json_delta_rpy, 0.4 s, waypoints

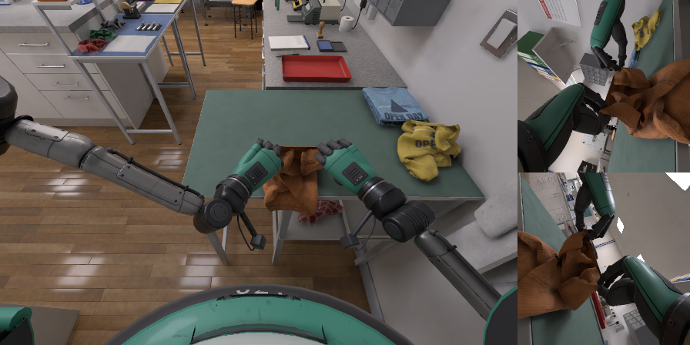R 426 -166 1014, 81 5 -58, 38 71 59, 0, tips 16 44 122, 22 58 125, 4 59 125, -12 53 122, -28 55 109. L 423 -22 1015, 81 -6 -59, -34 77 -54, 0, tips 17 -42 122, 22 -59 126, 4 -56 124, -12 -51 122, -28 -53 109. Base. Head 0 52. Camera 86 0 1416, 60 0 -80, 0 -100 0

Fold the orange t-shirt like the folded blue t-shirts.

{"right": {"position": {"x": -27.9, "y": 0.8, "z": -19.9}, "rotation": {"roll": 2.0, "pitch": -1.9, "yaw": -1.0}, "thumb": {"thumb_x": 1.2, "thumb_y": 14.2, "thumb_z": -6.5}, "index": {"index_x": -1.1, "index_y": -12.9, "index_z": -5.0}, "middle": {"middle_x": 0.3, "middle_y": -5.2, "middle_z": -2.6}, "ring": {"ring_x": 0.0, "ring_y": 0.3, "ring_z": 0.0}}, "left": {"position": {"x": -27.1, "y": -1.1, "z": -19.4}, "rotation": {"roll": -1.9, "pitch": -2.3, "yaw": 1.1}, "thumb": {"thumb_x": 1.9, "thumb_y": -19.9, "thumb_z": -9.1}, "index": {"index_x": -1.7, "index_y": 18.2, "index_z": -7.3}, "middle": {"middle_x": 0.1, "middle_y": 4.9, "middle_z": -2.0}, "little": {"little_x": 0.1, "little_y": 0.0, "little_z": 0.0}}, "base": {"forward": 0.1, "left": 0.0, "turn_left": 0.0}}
